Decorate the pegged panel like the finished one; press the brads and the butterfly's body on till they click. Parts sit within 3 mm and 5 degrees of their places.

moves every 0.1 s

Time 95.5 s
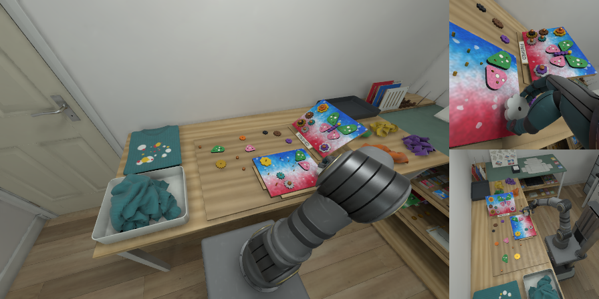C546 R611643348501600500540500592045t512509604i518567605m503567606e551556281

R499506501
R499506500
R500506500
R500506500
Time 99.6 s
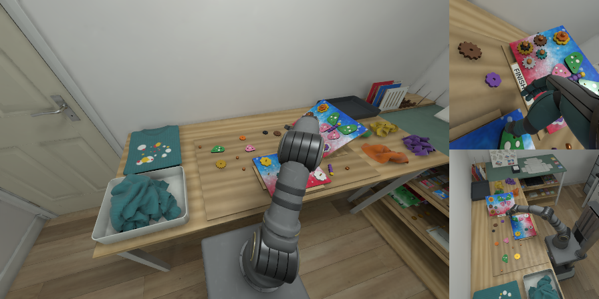C546 R600643396500600500571500571053t513506604i518572605m503572606e544570312

R486510555
R489512542
R493513528
R497509514
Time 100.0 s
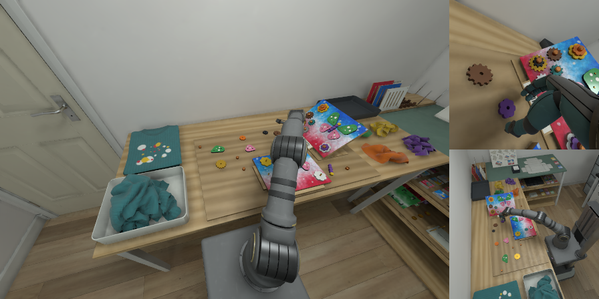C546 R596647411500600500571500571053t513506604i518572605m503572606e545583322

hold
R500501501
hold
hold
hold
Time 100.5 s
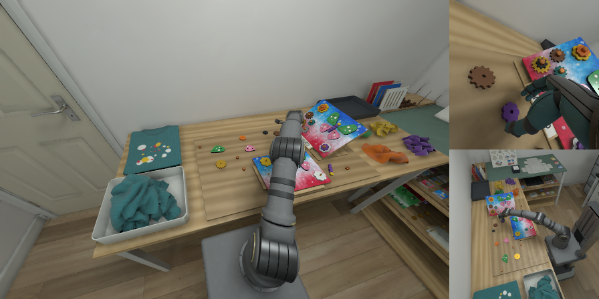C546 R596648413500600500571500571053t513506604i518572605m503572606e545584324

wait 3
R500499500
hold
hold
R500503499t500506500i500495500m500495500
R500507499
R500512499t500501500i500499500m500498500
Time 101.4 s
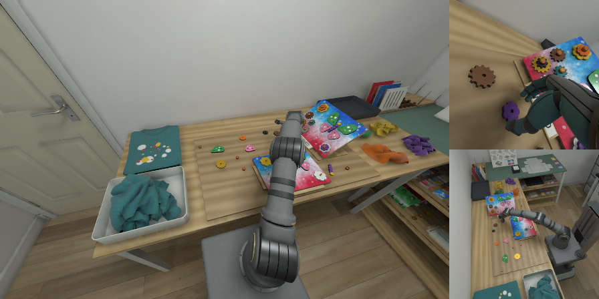C546 R596649413500600500571500571048t513509604i518569605m503570606e545584323

R500514500t500505500i500497500m500498499
R500513500t500502500i500498500m500499500
R500511500t500505500i500496500m500498500
R500507500t500499500i500499500m500499500
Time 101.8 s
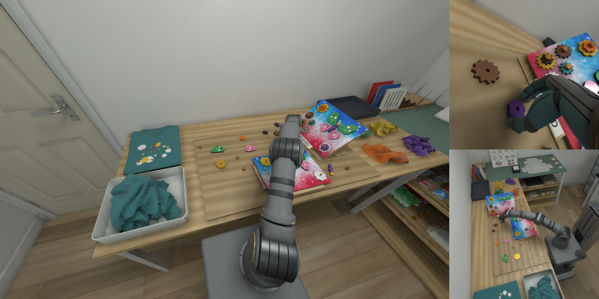C546 R596653412500600500571500571041t513513604i518566605m503567605e545586324

R500504500t500499500i500501500
R500502500i500501500
hold
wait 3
Rt500505500i500495500m500495500
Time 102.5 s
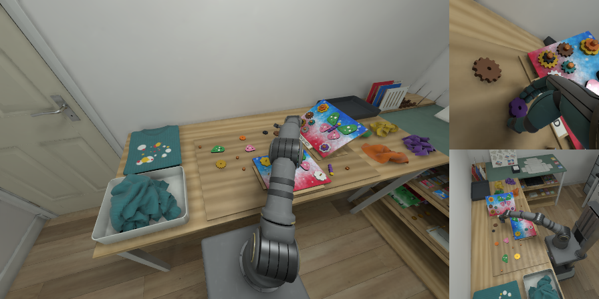C546 R596655413500600500571500571041t513512604i518566605m503566605e545586325

hold
Ri500495500m500495500
Rt500504500i500495500m500495500
Rt500501500i500495500m500495500
Ri500499500m501500500
